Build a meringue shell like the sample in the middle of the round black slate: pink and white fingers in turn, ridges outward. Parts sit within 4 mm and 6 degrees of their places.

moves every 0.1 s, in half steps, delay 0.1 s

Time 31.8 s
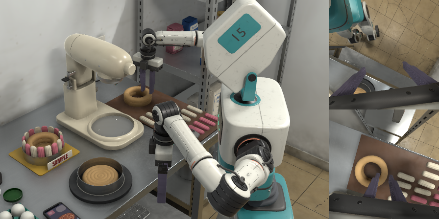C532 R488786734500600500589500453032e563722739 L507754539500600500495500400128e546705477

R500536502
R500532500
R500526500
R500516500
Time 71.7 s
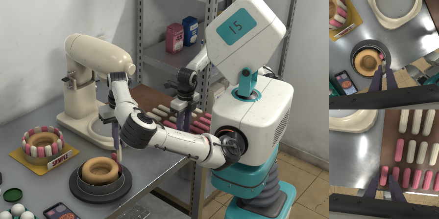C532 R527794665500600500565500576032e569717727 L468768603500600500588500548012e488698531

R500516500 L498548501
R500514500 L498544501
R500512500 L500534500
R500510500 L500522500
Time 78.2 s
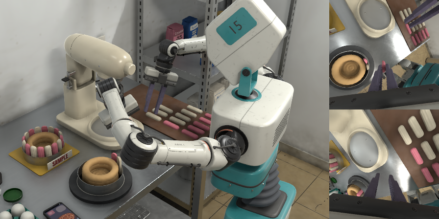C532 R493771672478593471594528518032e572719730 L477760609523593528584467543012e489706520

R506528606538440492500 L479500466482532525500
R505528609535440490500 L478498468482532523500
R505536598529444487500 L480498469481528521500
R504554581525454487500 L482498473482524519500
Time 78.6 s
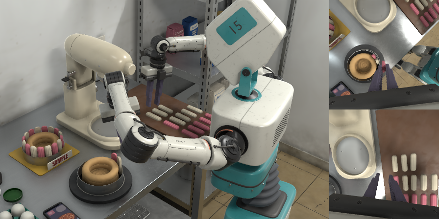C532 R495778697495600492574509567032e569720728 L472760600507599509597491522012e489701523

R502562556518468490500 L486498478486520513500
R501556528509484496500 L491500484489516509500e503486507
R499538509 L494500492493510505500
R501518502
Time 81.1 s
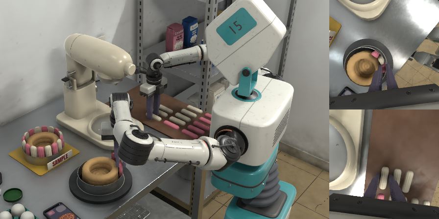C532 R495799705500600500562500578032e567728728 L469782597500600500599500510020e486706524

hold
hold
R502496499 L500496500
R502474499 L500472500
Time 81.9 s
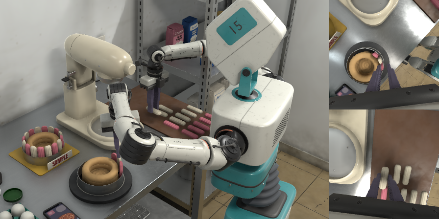C532 R495786699496600495571506570024e568723728 L473769602510599512595487527020e488705522

R495470402472556512500 L538468560532444454500e503520477
R494484394465562510500 L539472562530446448500e502522480
R495486391463562509500e515506509 L538470560527448445500e501526482
R494488389459562506500e512508508 L529474547519460453500
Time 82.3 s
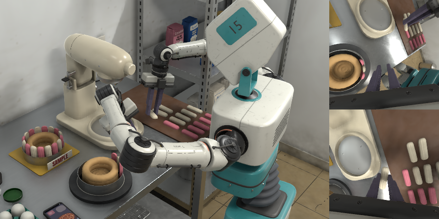C532 R494781677481595477592525529024e571723730 L482762616535584542564446555020e488710518

R494486389458560503500e507512506 L520480533514474466500
R495484391454558498500e501512502 L512490519507486482500
R493484392451556497500
R493484392449554493500
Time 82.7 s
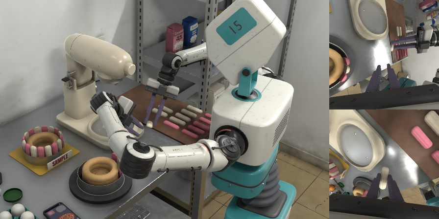C532 R492778655468586461595527483024e571724730 L484760620542574552547433558020e488712517

R495482391449550491500
R493478401453544492500
R489474413459534491500
R484470433472520495500
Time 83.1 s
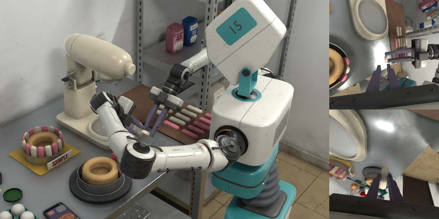C532 R491773633456572446582508444024e568727729 L485760620542574552547433558020e488712517

R482468453486510497500
R483468470e477480482
R485472480e482478484
R491484489498500501500
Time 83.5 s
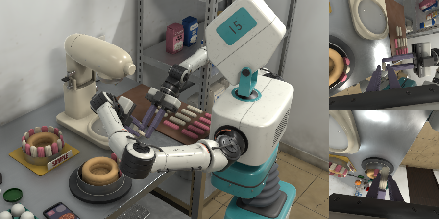C532 R487766623454567442578500437024e561725723 L485760620542574552547433558020e488712517

hold
hold
hold
L500500500500500500491
hold
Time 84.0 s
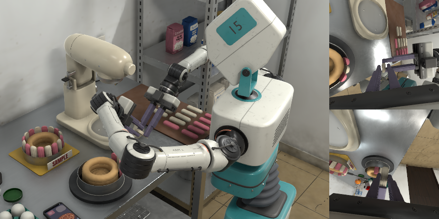C532 R486765622453567442578500437024e561725723 L485760620542574552547433558020e488712517

hold
hold
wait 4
R500500500500500500508
hold
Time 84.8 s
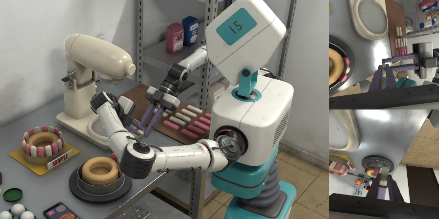C532 R486765622453567442578500437024e561725723 L485760620542574552547433558012e488712517

hold
hold
R507490510502500499500
R520474526503498501500
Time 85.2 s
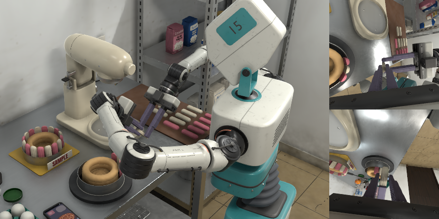C532 R487764623453567442578500437032e561724724 L484760620542574552547433558012e488712517

R531478552515486504500 L498500494500504504500
R537500578536470508500 L493502483498514516500
R538518590550456511500 L486502471497524528500
R538530595556446509500 L482502462495534535500
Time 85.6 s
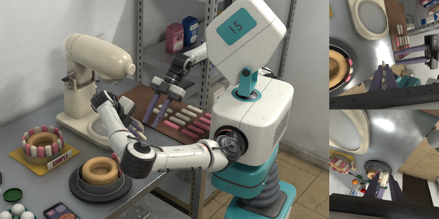C532 R495763639460577451588518456032e570722729 L483760617538580547560440553012e489711517

R538532599555440507500 L479502457493542540500
R538532599554436503500 L476502454491544541500
R538534599550434500500e512486503 L476500454488546538500
R538534599549434497500 L476500454485548537500
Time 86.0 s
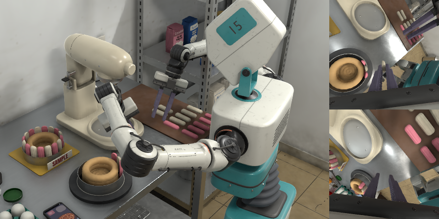C532 R503770660476592469595529511032e574720731 L478760606525592531589466530012e490709517

R539532601545432494500 L476500454484550533500e503480507
R538530599541430489500 L477500451482550529500e504482505
R536540594538434486500 L478500453481550528500e504484505
R531556583530442485500 L479498455481548526500
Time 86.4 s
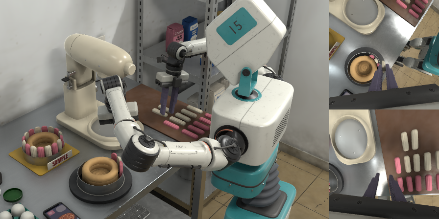C532 R512778681493599491576512563032e577720732 L473760596510599512599490496012e490705518

R522564558521458487500 L479498461483540520500
R511558530512480493500 L486498471486530513500
R504542509506494498500 L493500483490518507500
L498500494495508504500
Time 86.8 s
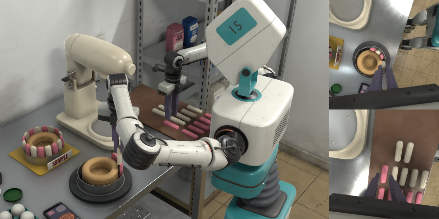C532 R515790689500600500563500578032e576724733 L469760590500600501596500473012e491704518

R500504500 L499500498498502501500
hold
hold
R500508500 L501518502
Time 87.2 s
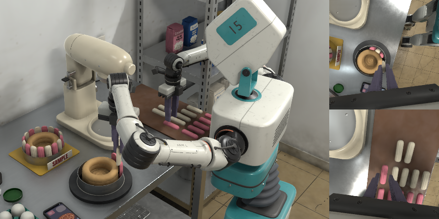C532 R515790689500600500563500578032e576725733 L469760589500600500596500472012e491704518

R500516500 L501536502
R499520498 L500548500
R499520498 L500550500
R500518500 L498552501
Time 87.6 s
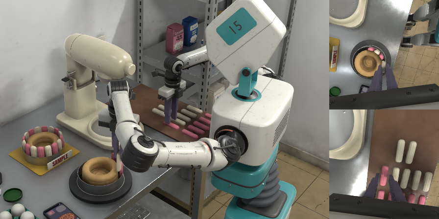C532 R515794689500600500563500578032e576726733 L469768589500600500596500472012e490707518

R500516500 L499550503
R500516500 L499546503
R500514500 L500540500e497510499
R500510500 L500528500e499504498
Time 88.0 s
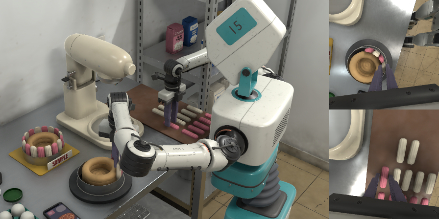C532 R515798689500600500563500578032e576728733 L469779590500600500596500472012e488711518

R500508500 L500516500e501500497
L500508500e501502497
hold
hold
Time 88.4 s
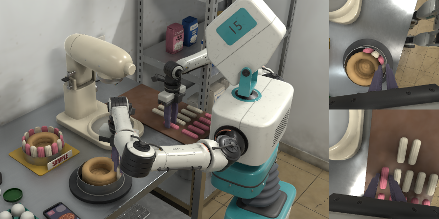C532 R515799689500600500563500578032e576729733 L469782590500600500596500472012e488711517

hold
R500500500500500500491 L500500500500500500508
hold
hold
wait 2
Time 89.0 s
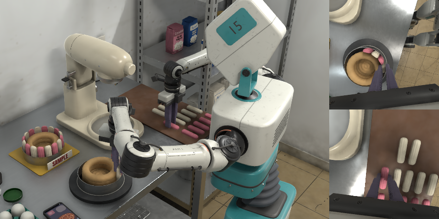C532 R515799689500600500563500578024e576729733 L469782590500600500596500472017e488711517

hold
R500496500 L500496500
R500472500 L500472500
R499446494498504501500 L502446506503494497500
